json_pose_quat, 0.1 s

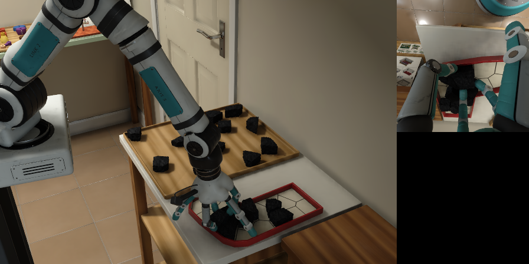R 500 -246 44, 15 1 -99, 65 75 11, 51, tips 0 -31 147, 106 -35 135, 20 28 147, -19 28 146, -106 -34 135. Base. Camera 217 -1089 849, 23 82 -52, 96 -29 -3
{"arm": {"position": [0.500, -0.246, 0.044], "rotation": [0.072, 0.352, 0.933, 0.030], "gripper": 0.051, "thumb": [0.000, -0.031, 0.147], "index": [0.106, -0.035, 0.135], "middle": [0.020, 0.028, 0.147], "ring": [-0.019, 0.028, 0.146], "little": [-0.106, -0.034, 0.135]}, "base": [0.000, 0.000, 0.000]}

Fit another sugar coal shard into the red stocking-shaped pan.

{"arm": {"position": [0.500, -0.246, 0.042], "rotation": [0.071, 0.350, 0.934, 0.030], "gripper": 0.036, "thumb": [0.000, -0.030, 0.147], "index": [0.106, -0.034, 0.135], "middle": [0.019, 0.027, 0.146], "ring": [-0.018, 0.026, 0.146]}}
